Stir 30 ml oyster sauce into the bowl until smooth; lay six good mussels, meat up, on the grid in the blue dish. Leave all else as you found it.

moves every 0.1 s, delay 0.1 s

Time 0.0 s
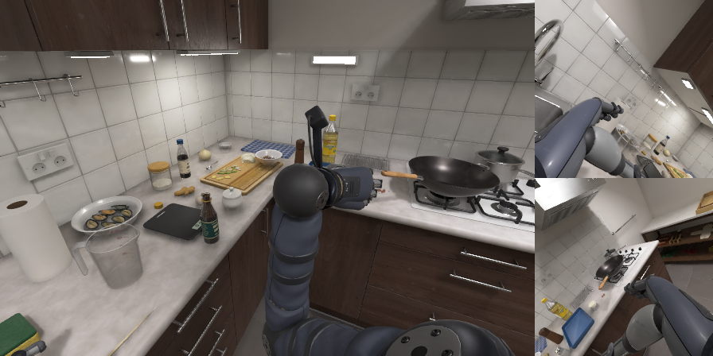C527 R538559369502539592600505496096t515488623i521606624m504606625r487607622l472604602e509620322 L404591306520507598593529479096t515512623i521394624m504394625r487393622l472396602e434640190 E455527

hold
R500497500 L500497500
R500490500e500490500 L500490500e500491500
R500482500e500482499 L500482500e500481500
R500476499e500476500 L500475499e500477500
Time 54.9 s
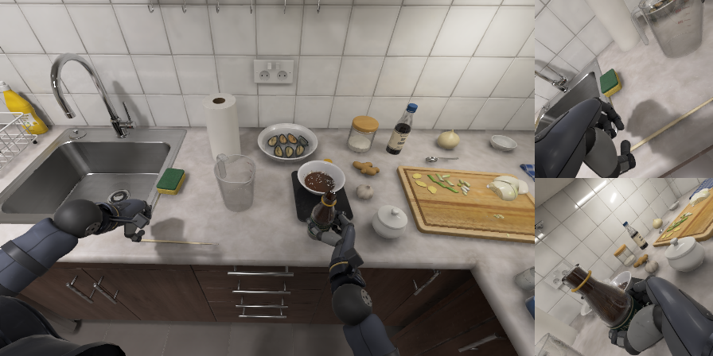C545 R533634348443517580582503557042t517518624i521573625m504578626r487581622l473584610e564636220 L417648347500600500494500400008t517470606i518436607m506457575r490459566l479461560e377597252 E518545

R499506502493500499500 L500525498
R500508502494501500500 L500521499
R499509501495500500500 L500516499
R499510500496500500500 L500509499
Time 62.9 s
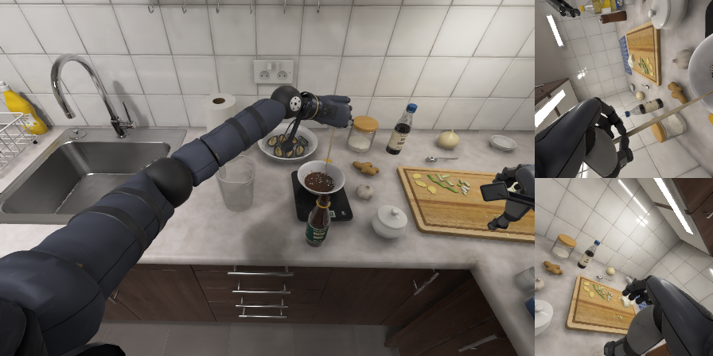C545 R610594328518593533544463582080t515499624i521594625m504595625r487595622l473596607e631584226 L550598410533549581408500538000t517463606i519446607m506456564r490458558l478458552e454584330 E518545

hold
hold
L502505497500502500500
L505510494500504500500
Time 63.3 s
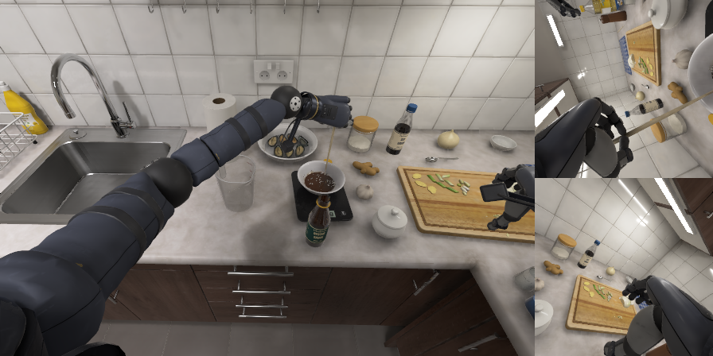C545 R610594328518593533544463582080t515499624i521594625m504595625r487595622l473596607e631584225 L550598410533549581408500538000t517463606i519446607m506456564r490458558l478458552e453583330 E518545

L507513490500504500500
L506511487500504500500
L505509482500504500500
L502506480500504500500
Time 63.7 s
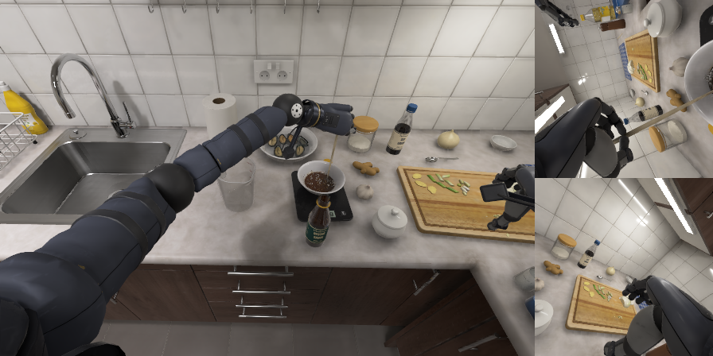C545 R610594328518593533544463582080t515499624i521594625m504595625r487595622l473596607e631584225 L553603405538549579410500544000t517463606i519446607m506456564r490458558l478458552e454586329 E518545

L488503476
L472500477
R499499500 L462499496
L463499520
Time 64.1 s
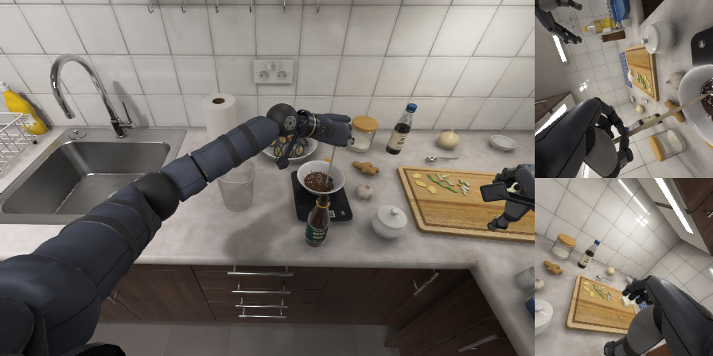C545 R610594328517593533544463582080t515499624i521594625m504595625r487595622l473596607e631584225 L548604396540549578411499547000t517463606i519446607m506456564r490458558l478458552e444591327 E518545

L484499539
L511499544
L536500526
L546500503
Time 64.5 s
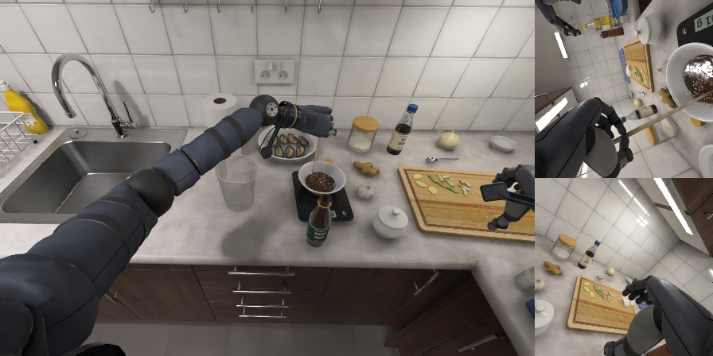C545 R610594328518593533544463582080t515499624i521594625m504595625r487595622l473596607e632584225 L542604409541549577412500547000t517463606i519446607m506456564r490458558l478458552e448588329 E518545

L536499477
L516498459
L487500458e459513497
L465499471500500499500e450510496
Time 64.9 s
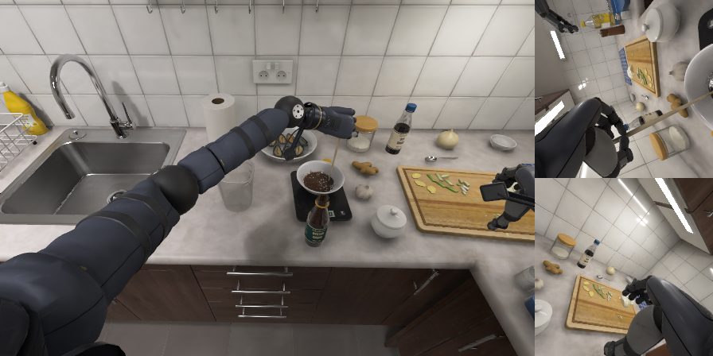C545 R610594328517593533544463582080t515499624i521594625m504595625r487595622l473596607e630584226 L555604403540549577412499547000t517463606i519446607m506456564r490458558l478458552e453588329 E518545

L457501498
L463501522
L486500540
L511501542
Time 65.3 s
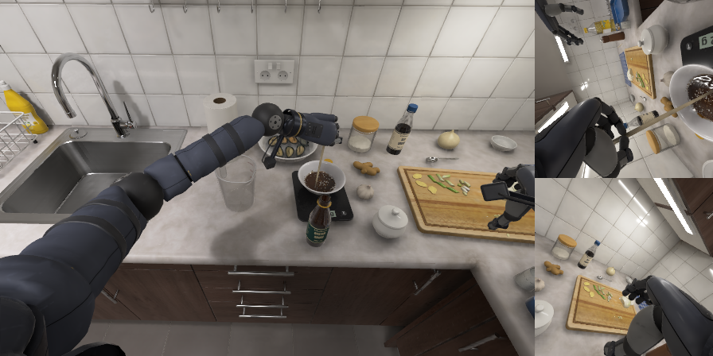C545 R610594328518593533544463582080t515499624i521594625m504595625r487595622l473596607e632584226 L541604400541548578411500546000t517463606i519446607m506456564r490458558l478458552e439590328 E518545

L531502522
L538503499
L527502480
L508501470
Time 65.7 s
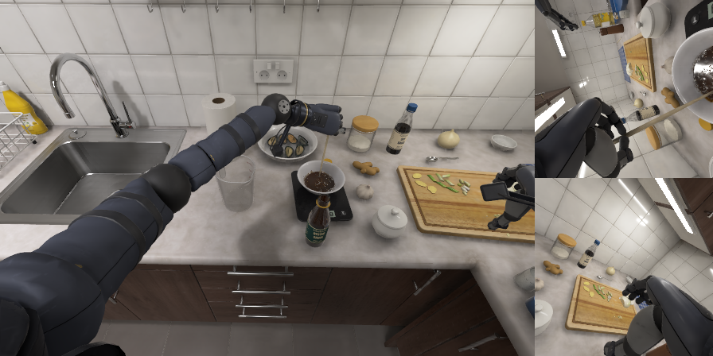C545 R610594327518593532544463582080t515499624i521594625m504595625r487595622l473596607e631584225 L549605409541549577412500547000t517463606i519446607m506456564r490458558l478458552e453586329 E518545

L489502473e471508497
L479502483e470506497
L477501500e478501498
L481501512
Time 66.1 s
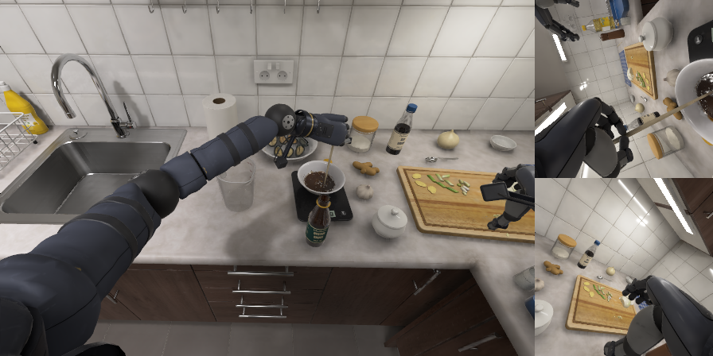C545 R610594328518593533544463582080t515499624i521594625m504595625r487595622l473596607e631584226 L548606399541548578411500546000t517463606i519446607m506456564r490458558l478458552e445589328 E518545

L493499521
L506500523
L518499514
L524499502
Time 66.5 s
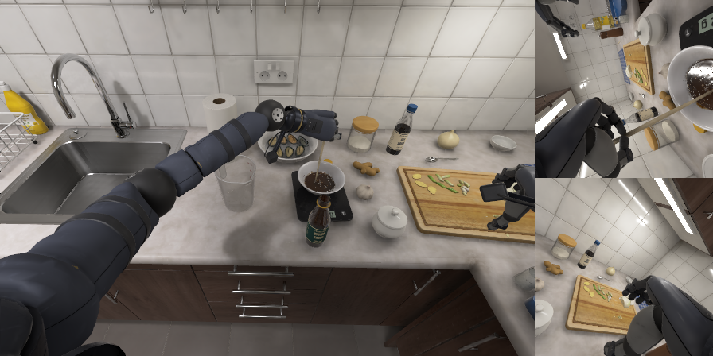C545 R610594328518593533544463582080t515499624i521594625m504595625r487595622l473596607e631584225 L544606406541548577412500547000t517463606i519446607m506456564r490458558l478458552e447588329 E518545

L523497486
L514497474
L493496469
L473496474
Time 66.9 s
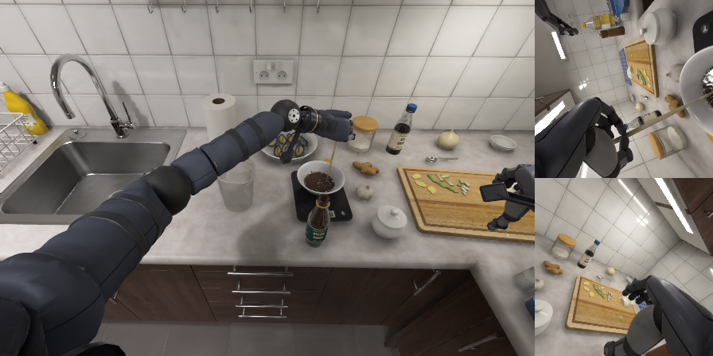C545 R610594328518593533544463582080t515499624i521594625m504595625r487595622l473596607e631584225 L553605402541549577412500547000t517463606i519446607m506456564r490458558l478458552e451587329 E518545

L463497496
L464499520
L484500539
L510500543
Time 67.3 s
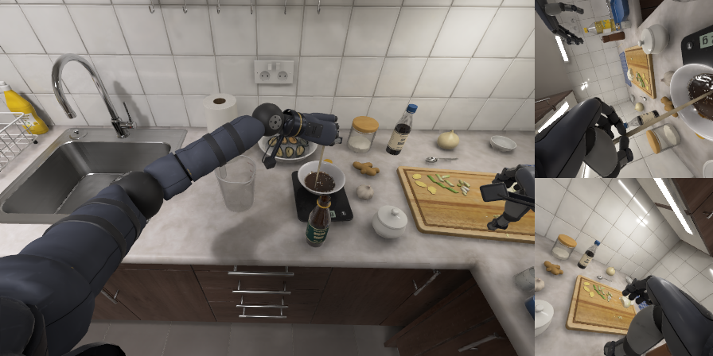C545 R610594328518593533544463582080t515499624i521594625m504595625r487595622l473596607e632584226 L541604400541548578411500546000t517463606i519446607m506456564r490458558l478458552e439589328 E518545

L535500526
L546500503
L537498477e514497501
L517498459
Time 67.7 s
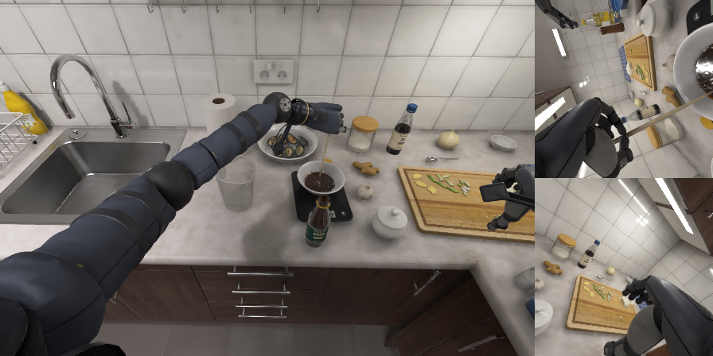C545 R610594327518593532544463582080t515499624i521594625m504595625r487595622l473596607e631584225 L550605410541549577412500547000t517463606i519446607m506456564r490458558l478458552e455585329 E518545

L487499459
L468500469
L473501484
L490501494
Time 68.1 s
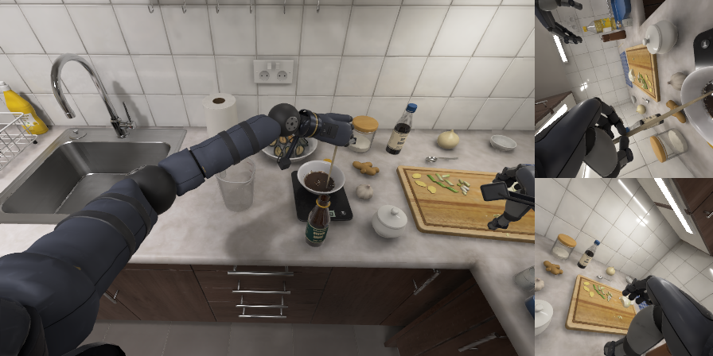C545 R610594328518593533544463582080t515499624i521594625m504595625r487595622l473596607e631584226 L549604396540548578411500546000t517463606i519446607m506456564r490458558l478458552e443588329 E518545

hold
hold
hold
hold
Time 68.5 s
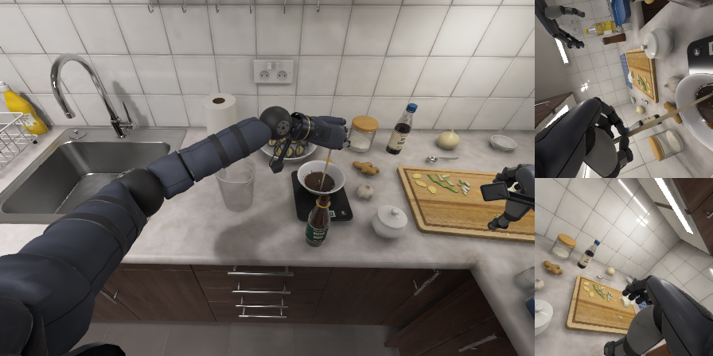C545 R610594328518593533544463582080t515499624i521594625m504595625r487595622l473596607e631584226 L546604394541548577412500547000t517463606i519446607m506456564r490458558l478458552e439588328 E518545

L498500501
L498500501
hold
hold
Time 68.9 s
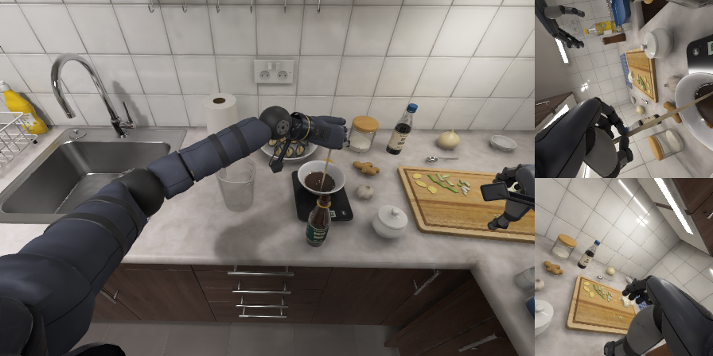C545 R610594328518593533544463582080t515499624i521594625m504595625r487595622l473596607e631584226 L546604394541548577412500547000t517463606i519446607m506456564r490458558l478458552e440588328 E518545

hold
hold
hold
hold
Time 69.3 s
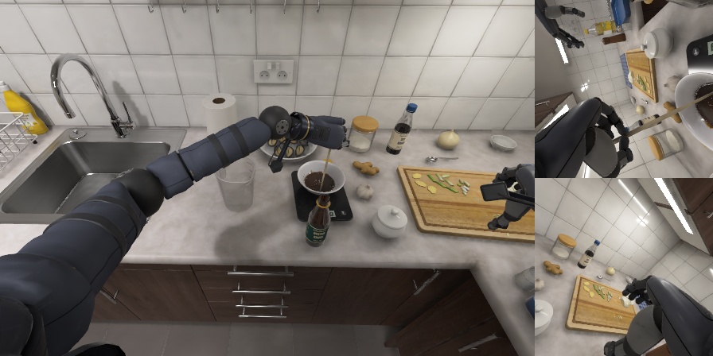C545 R610594328518593533544463582080t515499624i521594625m504595625r487595622l473596607e631584226 L546604394541548577412500547000t517463606i519446607m506456564r490458558l478458552e439588328 E518545

hold
L484500514
L471500529
L483499541
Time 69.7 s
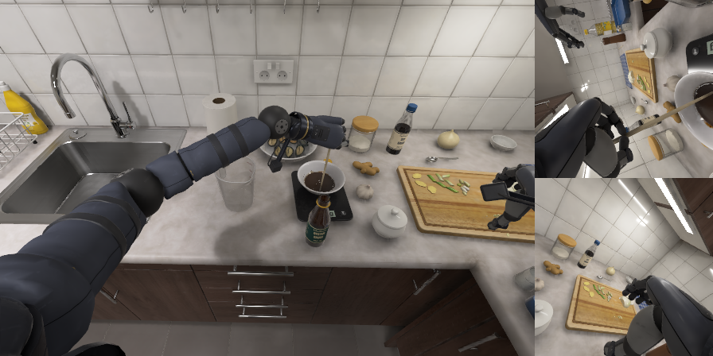C545 R610594328518593533544463582080t515499624i521594625m504595625r487595622l473596607e631584226 L544604396541549577412500547000t517463606i519446607m506456564r490458558l478458552e438588328 E518545

L508500541
L531502522
L540504499
L529503479
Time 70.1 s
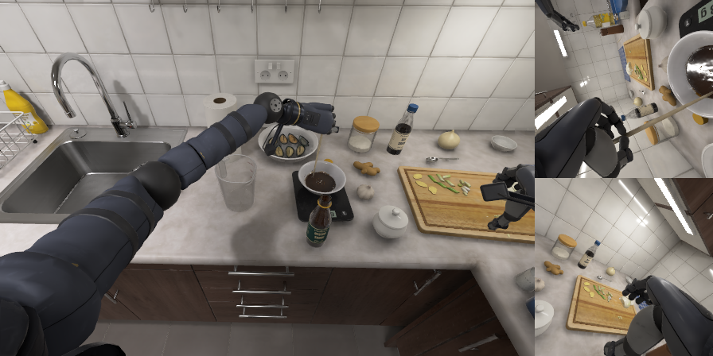C545 R610594327518593532544463582080t515499624i521594625m504595625r487595622l473596607e632584225 L545605410541549577412501547000t517463606i519446607m506456564r490458558l478458552e450585330 E518545

L509502470e484503499
L488501473e470504499
L477501483
L476501499
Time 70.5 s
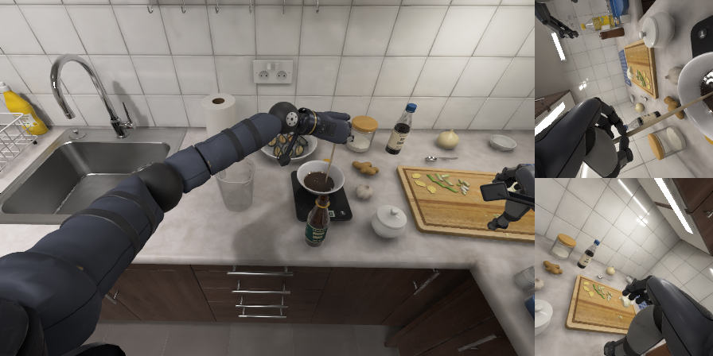C545 R610594328518593533544463582080t515499624i521594625m504595625r487595622l473596607e631584226 L550606401540548578411500546000t517463606i519446607m506456564r490458558l478458552e447586330 E518545

L482500513
L494500521
L506500522
L518499514
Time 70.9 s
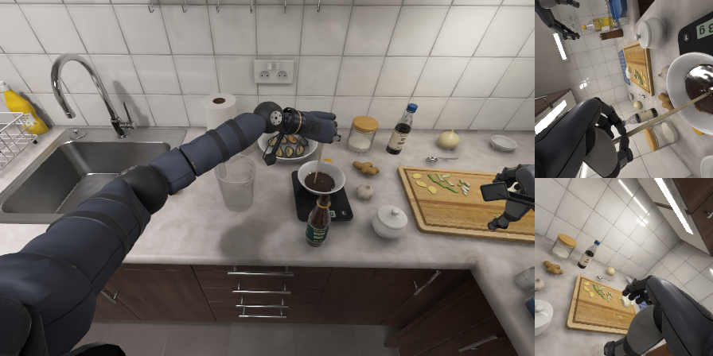C545 R610594328518593533544463582080t515499624i521594625m504595625r487595622l473596607e631584226 L543606404541548577411500547000t517463606i519446607m506456564r490458558l478458552e443587329 E518545

L524499502
L523498486
L514497474
L493496469
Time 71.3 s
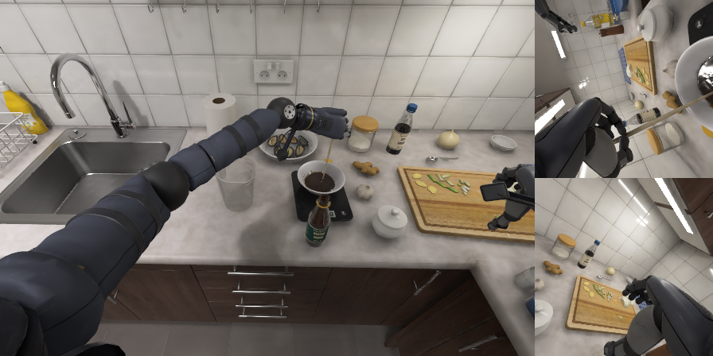C545 R610594328518593533544463582080t515499624i521594625m504595625r487595622l473596607e631584225 L551606405541549577412500547000t517463606i519446607m506456564r490458558l478458552e451585330 E518545

L474496474e459502497
L462497496
L464498520
L485500539
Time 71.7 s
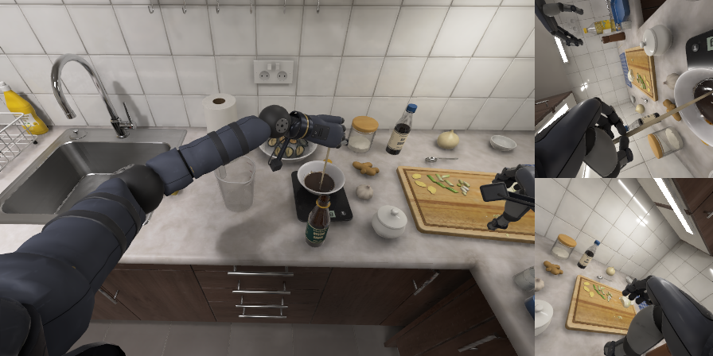C545 R610594328518593533544463582080t515499624i521594625m504595625r487595622l473596607e631584226 L544604397541548578411500546000t517463606i519446607m506456564r490458558l478458552e438586329 E518545

L511500543
L535500526
L545500503
L536499477
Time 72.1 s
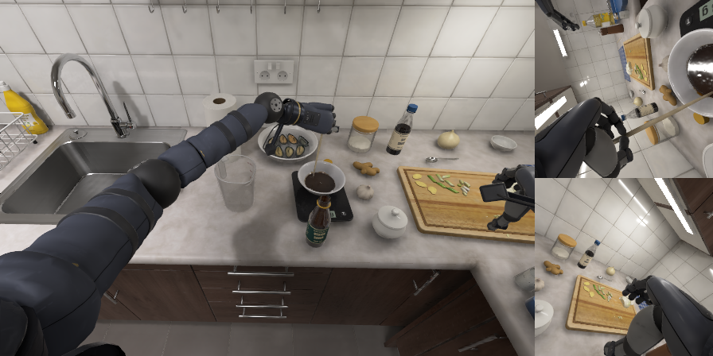C545 R610594327518593532544463582080t515499624i521594625m504595625r487595622l473596607e631584225 L545605411541549577412501547000t517463606i519446607m506456564r490458558l478458552e450584330 E518545

L516498459e482502501
L487499459
L465500471
L457501498
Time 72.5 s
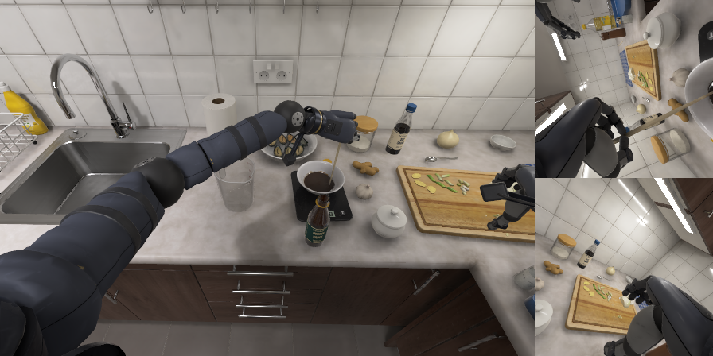C545 R610594328517593533544463582080t515499624i521594625m504595625r487595622l473596607e631584226 L552604399540548578411500546000t517463606i519446607m506456564r490458558l478458552e446584331 E518545

L463500522
L486500540
L511501542
L531502522
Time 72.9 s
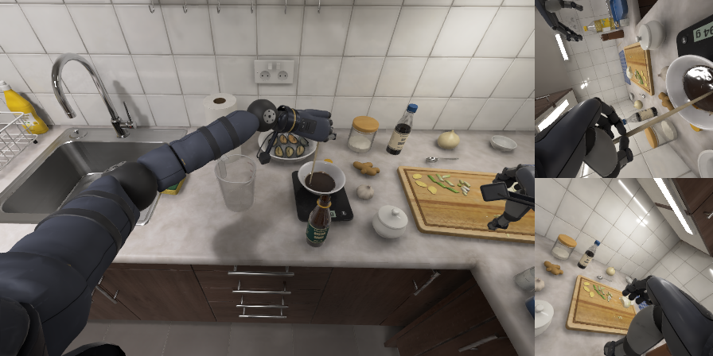C545 R610594328518593533544463582080t515499624i521594625m504595625r487595622l473596607e632584226 L539604405541548578411500546000t517463606i519446607m506456564r490458558l478458552e440585330 E518545

L538503499
L527502480
L508502470e484502500
L489502473
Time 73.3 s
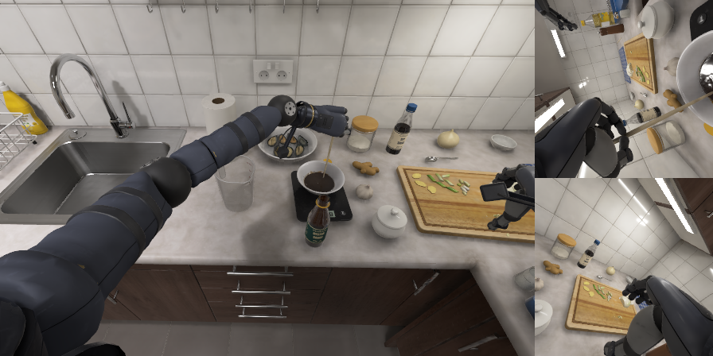C545 R610594328517593532544463582080t515499624i521594625m504595625r487595622l473596607e630584225 L551605407541549577412500547000t517463606i519446607m506456564r490458558l478458552e452584330 E518545

L479501483
L477501499
L481500512
L493500521
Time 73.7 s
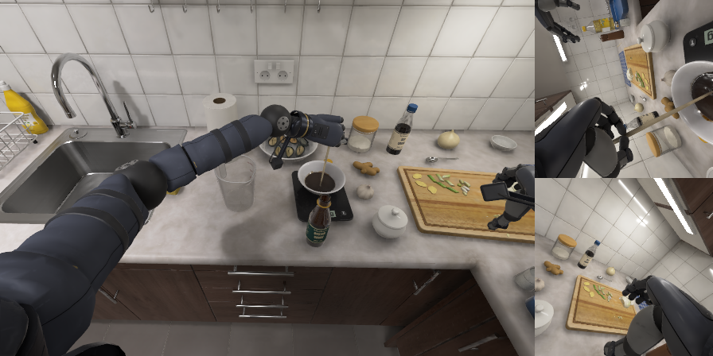C545 R610594328518593533544463582080t515499624i521594625m504595625r487595622l473596607e631584226 L545606400541548578411500546000t517463606i519446607m506456564r490458558l478458552e441585330 E518545

L506500523
L518499514
L524499502
L523498486
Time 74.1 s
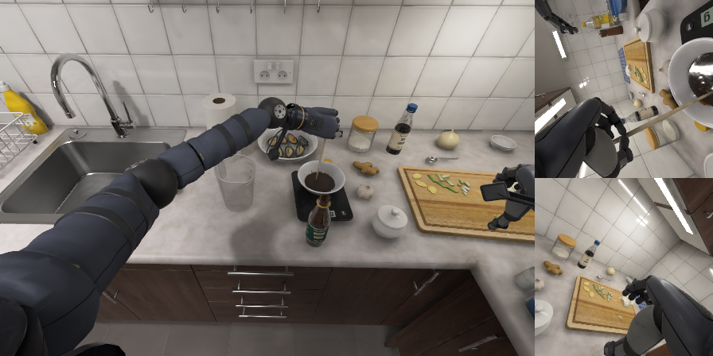C545 R610594328518593533544463582080t515499624i521594625m504595625r487595622l473596607e631584225 L546606408541549577412500547000t517463606i519446607m506456564r490458558l478458552e448584330 E518545

L516497476e496496502
L507497481
hold
hold
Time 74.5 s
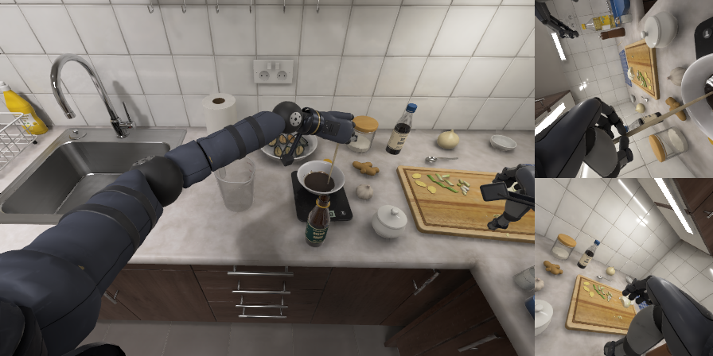C545 R610594328518593533544463582080t515499624i521594625m504595625r487595622l473596607e631584226 L553605401541548578411500546000t517463606i519446607m506456564r490458558l478458552e449583331 E518545

hold
hold
L501500499
hold
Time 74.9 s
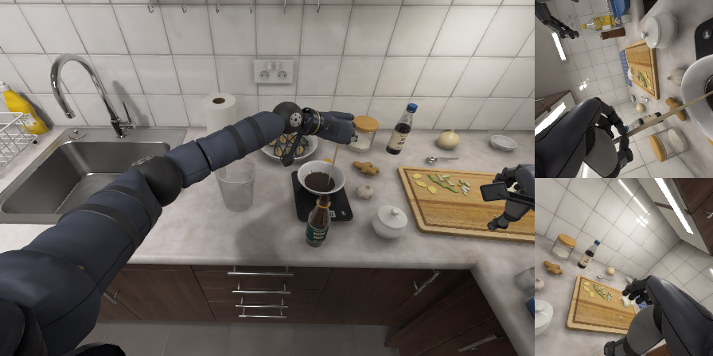C545 R610594328518593533544463582080t515499624i521594625m504595625r487595622l473596607e631584225 L553605401541548577411500547000t517463606i519446607m506456564r490458558l478458552e449583331 E518545

L494499495
L481498485
L469497484
L461497503
